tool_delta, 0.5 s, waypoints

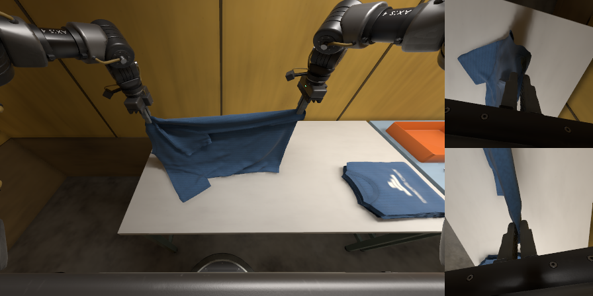R 313 344 515, 0 100 8, -1 -8 100, 6. L -309 382 505, 0 100 8, -1 -8 100, 7. Base. Head 0 48. Camera 1507, 0 74 67, 100 0 0

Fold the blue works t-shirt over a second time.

R498558565490499500501 L499558565490500500501 B500500500
